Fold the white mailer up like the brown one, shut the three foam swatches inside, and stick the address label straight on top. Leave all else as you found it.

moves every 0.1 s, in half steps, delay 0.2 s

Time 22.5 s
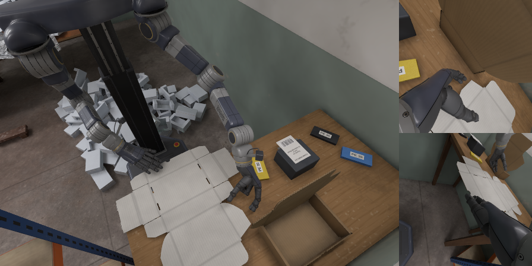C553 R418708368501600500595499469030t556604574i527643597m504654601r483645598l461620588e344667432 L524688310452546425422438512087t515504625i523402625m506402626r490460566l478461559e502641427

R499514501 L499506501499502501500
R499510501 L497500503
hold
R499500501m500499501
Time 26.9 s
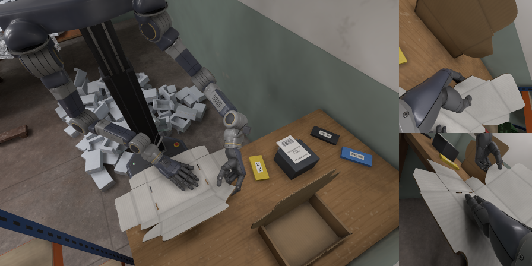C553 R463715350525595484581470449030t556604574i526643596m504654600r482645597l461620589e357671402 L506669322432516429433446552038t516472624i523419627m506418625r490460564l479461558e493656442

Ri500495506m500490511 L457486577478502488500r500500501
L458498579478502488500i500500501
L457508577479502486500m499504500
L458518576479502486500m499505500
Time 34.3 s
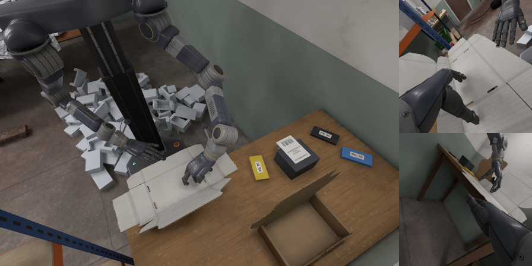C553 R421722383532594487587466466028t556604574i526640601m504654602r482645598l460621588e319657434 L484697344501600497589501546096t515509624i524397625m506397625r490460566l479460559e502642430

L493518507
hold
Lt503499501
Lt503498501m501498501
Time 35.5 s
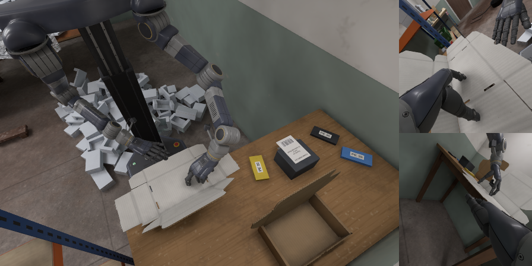C553 R428722384532594487587465465028t556604574i526640601m504654602r482645598l460621588e328660438 L488700344501600496589501546094t519504625i524397625m508393625r490460566l479460559e502642430

L493518504t497504499m498508501
L490518504t496503499m499508502
Lm499507502
Lt499495501i500502500m500505501
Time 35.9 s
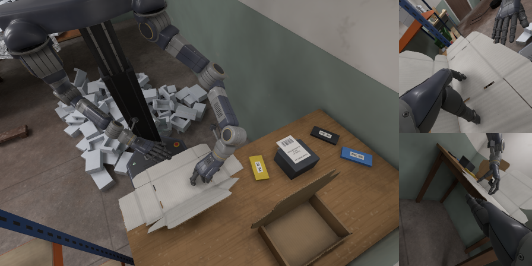C553 R430722385532594487587465464028t556604574i526640601m504654602r482645598l460621588e329660438 L492700345500600496589502546096t517510624i524397625m506394624r490460566l479460559e503641430

Lt499486503i499505501m501508501r500499498l500500498
Lt500478504i499509502m501511501r500500497
Lt500480504i500507502m501510501l501500497
R501500499 Lt500486503i500503501m501507501r500500497
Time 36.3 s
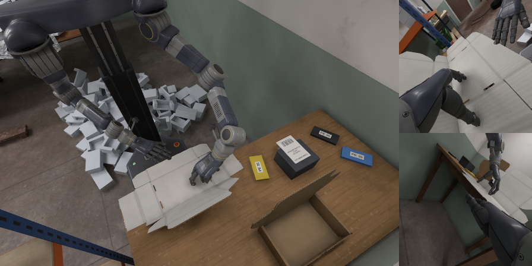C553 R430722385532594487587465464028t556604574i526640601m504654602r482645598l460621588e329660438 L491700345499600495589503546096t515512623i524399626m505396624r490460565l479460559e503642430

R500500497 Lt500491502i500501500m500503501r500500497l501499498
R500500497 Lt500494501i500499500m500502501r500500497l500500498
Lt500496501i500499500m500501501r500500497l500500498
Lt500497501i500499500r499499499l500500499
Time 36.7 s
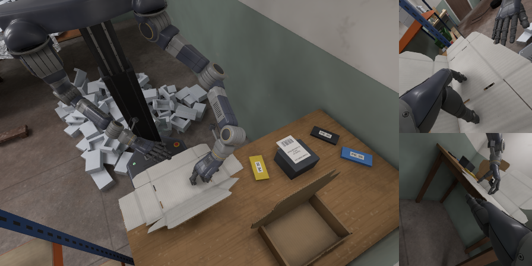C553 R430722384532594487587465464028t556604574i526640601m504654602r482645598l460621588e329660438 L492700345500600496589502546093t515508624i523401626m506399625r490460562l479460556e503642430

Lt500498501i500498500m500500501
R501502489 L493520504501498499500t500499500r500499502l500500502
R502504469500496500500 L483524508501496499500m500499501r500500502
R501506456500494500500 L478528509i500497499r500500503l500501502
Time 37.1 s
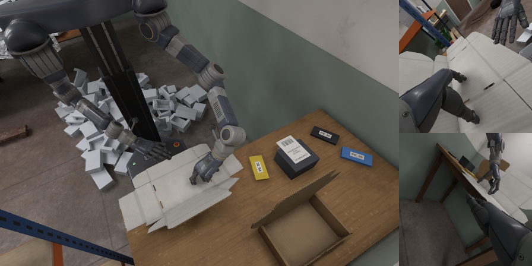C553 R430722384532594487587465464028t556604574i526640601m504654602r482645598l460621588e329660438 L492700345500600496589502546093t515508624i523401626m506399625r490459560l479460554e503642430

R501506453500494500500 L483526508504500499500t502497501l500501502
R500504465500496500500 Lr500500502
R499502484 L487526506
Lr500500501l501500501
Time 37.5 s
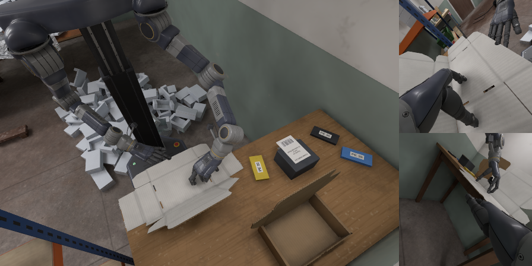C553 R431723376532594488588465468028t556604574i526640601m504654602r482645598l460621588e329663430 L490700345500600494587503548094t511512623i522403627m505402625r490459563l478461557e503643432

Rr500501499
Lr500500501
Lt504496502
R497496500r500501499
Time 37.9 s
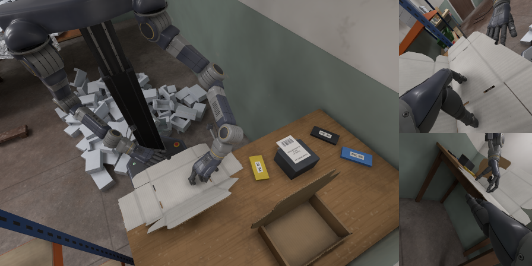C553 R431724374532594488588466468028t556604574i526640601m504654602r483645597l460621588e330664429 L490700345499600494587504548095t511513622i522403627m505402625r490460564l479461558e502644432

R496482504
R494466505r499500499 Lt504492503i501496499m501498501r500500499
R496456504r499499500 Lt504491503i501497499r500500498l500499498
R498452504501502499500 Lt504489503i501498499m501499501r500500497l500500497
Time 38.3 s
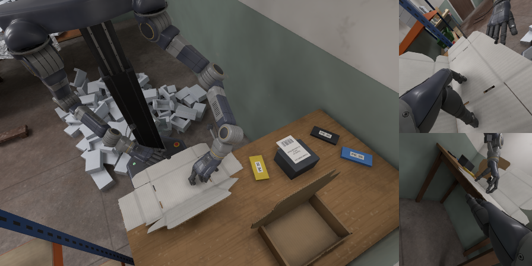C553 R430721375532594488588466468028t556604574i526640601m504654602r483645597l460621588e329664430 L490700345499600494587504548095t511512623i522403627m505402625r490460565l479461558e502644432

R506450500501508499500r500503496 Lt504491503i501497499r500500497
R513452496499514499500 Lt504493502m501498501l500499498
R519456491499518499500r500506494 Lt504494502i501497500r500499499
R523458487499520499500r499506493l500502498 Lt503495502m502497501l500499500
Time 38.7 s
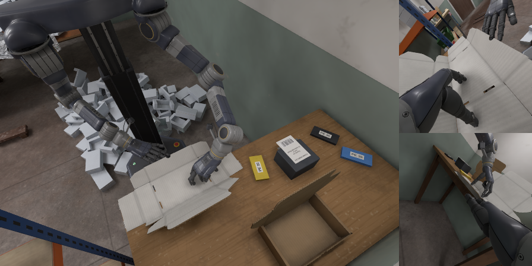C553 R431712376531594488587466464028t556604574i526640601m504654602r482641601l460621588e330662435 L490700345500600494587503548095t512511623i522402626m505401625r490460561l479461555e502644432

R529462479497520497500r499507492 Lr500500501l500500501
R532470473497520497500r499507492l500502497 Lt503495502i501499500r500500502l500501502
R534480466497520497500r498509490l499502497 Lt503493502m502498501
R533494465499518499500m500503497r497508490e548510497 Lt503494502m502497501
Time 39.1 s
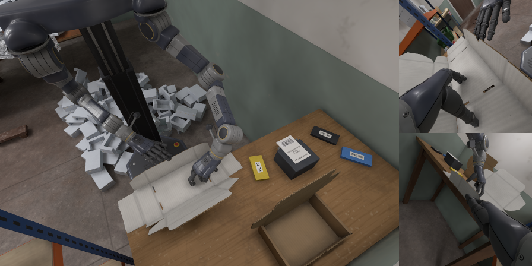C553 R436705373529594484581467452027t556604574i526640601m505651605r484640602l460622586e338662441 L489700345500600494587503549096t512512623i523400626m504402624r490459561l478460555e502644432

R529506463499512499500m499502497r497507492 Lt503495502
R525514462499508499500
R519522464m500499500r497504495l500501498 Lt503496502i501499500
R514528471r500497503 Lm502497501r500500501l501500501
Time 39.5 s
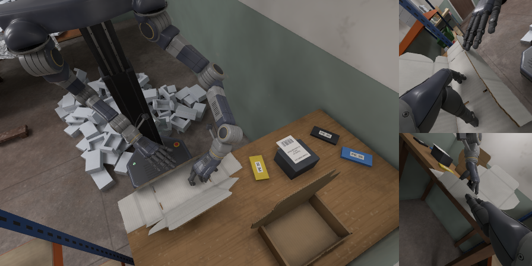C553 R443703365528594479575465443028t556604574i526640601m505654602r483648593l460622586e348665440 L490700345500600494587503549096t512511623i523399626m504401624r490459563l478461557e502644432

R506520483501500501500m498501497r501496505
R500510497m497502497r501496505l500503497
R492500512r501499502 Lt503497501l500500501
R485490525m497500498r501498503 Lr500501501
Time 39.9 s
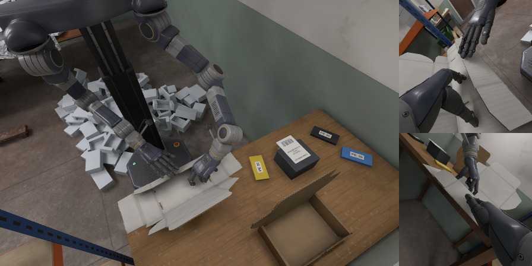C553 R445706360528593478574464443028t556604574i526640601m506654602r482647594l460621588e350667433 L490700345500600494587503549096t512511623i523399626m504401624r490459563l479461557e502644432

R477486534503496503500m497496502r501497503
R473490538503494503500m497500497r500497503 Lt503496502
R470498538504490502500
R466506537504484502500m499502496r500498503
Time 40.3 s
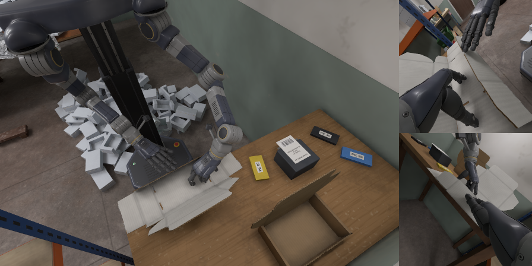C553 R442703365529593478575464444028t556604574i526640601m504653603r483646596l460624584e348665438 L490700345500600494587503549096t512512622i523399626m504401624r490460564l479461558e502644432

R463514534503482503500m501501500r500497504l500499500
R462518529504482504500m502501501r501496505
R455504522508492509500m502500502l500499501
R443486514511504515500m501499502
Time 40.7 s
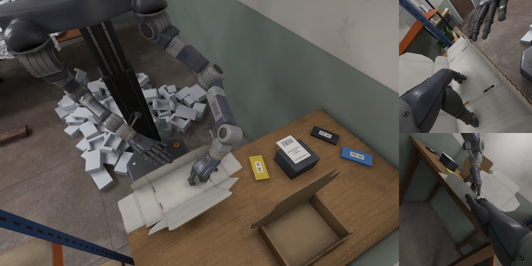C553 R435703372531593481580464452028t556604574i526640601m503654599r482648593l460623585e340662442 L489700345500600494587503549096t512512623i523399626m504401624r490460565l479461558e502644432

R425466509513514518500r498494506
R418450499515518519500r499499501
R434450463516520515500r499501498e532504509 Lt503494502
R457458423518520511500r500503497e555542453 Lm502497501r500499499l500500499
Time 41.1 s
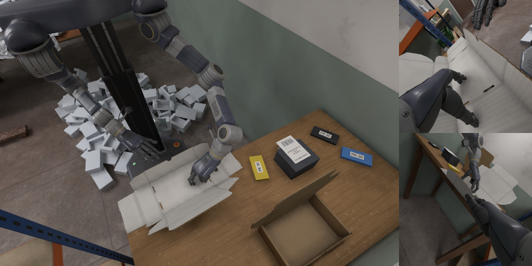C553 R422698375521597487581475446028t556604574i526641601m504654601r483642600l460623585e335657448 L489700345500600494587503549096t512512623i523399626m504401624r490460565l479461558e502644432

R481468396518518505500
R493474385515516502500 Lt503495502
R496476385517514501500
R496476385517514501500 Lt503494502i501500500
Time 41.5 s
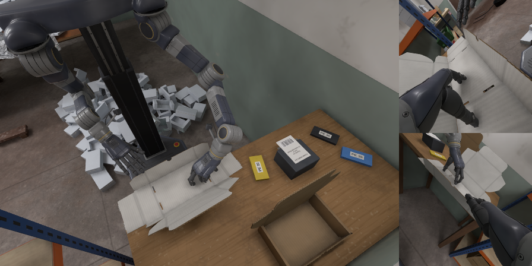C553 R414689358514599497573487433028t556604574i526641601m504653602r482645597l460623585e344663441 L490700345500600494587503549096t512512623i523399626m504401624r490459564l478461557e502643432

R497476389514514501500 Lt503493502i500501500m502498501r500500499l501500499
R498478397511514501500 Lt503494502i501500500
R498482418510510499500 Li500499500m502497502
R497486443507508499500 Li500499500m502497502r499500499
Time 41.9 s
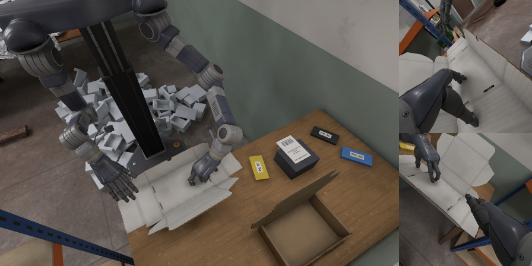C553 R413684334513599507566497425028t556604574i526641601m504653602r482645597l460623585e354671411 L489700345500600494587503549096t512512623i523400626m504402624r491459563l479461557e502643432

R499492472 Lt503492503m502498502
Lt502491502i500501500r500500498l500499499
Lt502490503i500502500m502499501r500499497l500499498
Lt502492502i501500500m502498501
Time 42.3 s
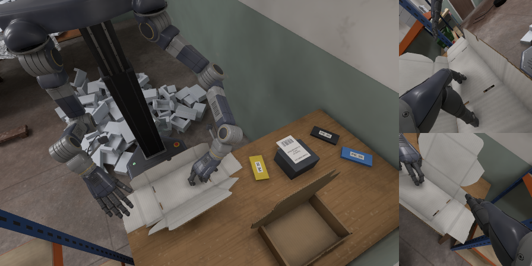C553 R413682324514598511562500421028t556604574i526641601m504653602r482645597l460623585e357670397 L489700345500600494587503549096t513512623i523399626m504402624r490459562l479461556e502643432

Ri500503496 Lt503494502r500500499
Rt510492505i500498502m500498503r500498502
Rt523467521i499487512m501487512r501479516l500492507 Lr500500501
Rt514437538i498475519m502472519r504427519l505460519 Ll500500501
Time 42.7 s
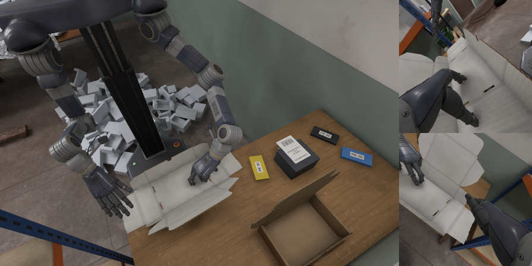C553 R413682324514598511562500421028t556604574i526641601m504653602r482645597l460623585e357670397 L489700345500600494587503549096t512512623i523400626m504402624r490459560l479460554e502643432

Rt480414545i498475517m502460519r507402484l515425502
Rt442414530i498479512m501469512r506422455l517428469
Rt450443513i499488506m500480505r504466454l506457459
Rt466470499m500492501l506490470
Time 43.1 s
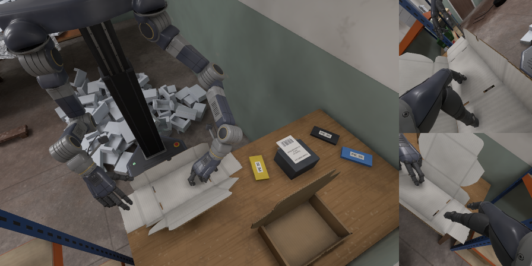C553 R413682324514598511562500421070t563532619i524615620m506619623r488555604l473564600e357670397 L489700345500600494587503549096t512512623i523400626m504402624r490459561l478460555e502643432

Rr501499493l504500493
R502500496t493503500i500493501m500495500r500501495l502500496 Lm502497501
R510504475t496515501i500485501m500488500 Lt503494502i500499499r500500501
R521508451t498515501i500485501m500488500 Lt503495502l501501501
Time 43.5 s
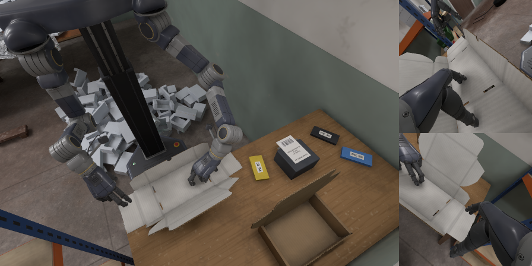C553 R413682324514598511562500421096t518489623i523606624m506606625r490539569l478539562e357670397 L489700345500600494587503549096t512512623i523400626m504402624r490459561l478460555e502643432

R532510425500498500500t499511500i500488500m500488500 Li500498499r500501502
R541514406t500507499i500495500m500488500 Lm502496501l500501502
R546528402500498500500i500495500m500495500 Lt503494502i501498499m502497501l500500501
R548540413t500503500m500495500 Lt503493502
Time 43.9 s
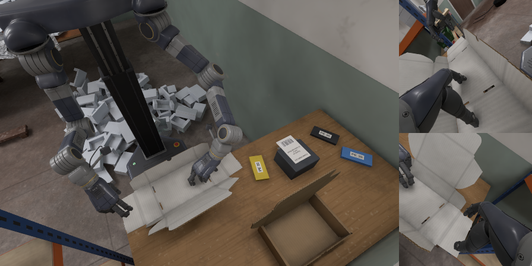C553 R418684312514598511563500422070t515505625i523588625m506592625r490540566l479539560e360668388 L489700345500600494587503549096t512512623i523401626m504402624r490459562l479461556e502643432

R545550446t500504500m500499500 Lt502494502r500500499l501500499
R544550477t500511500i500495500m500495499r500500498l500501498 Lt502493502
R548534502t500499500i500499500m500499500r500499500l500501500 Li500499500
R547510516497498500500t500497500r500500501 Lt502491503m502498502r500499498l500499499
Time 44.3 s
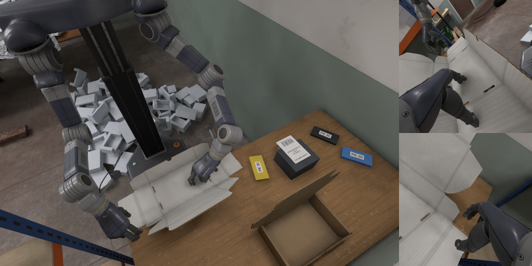C553 R428693296513598512563501423060t515511624i523585625m506586625r490540566l479539560e365662374 L489700345500600494587503549096t513512623i523401626m504402624r490460563l479461557e502643432

R524494527500492500500i500502500r500500501l500500501 Ll500499498
R500484533501488501500 Lt503493502m502497501l500499499
R484482536503482503500 Lt503492502m502498501
R480482537504478504500
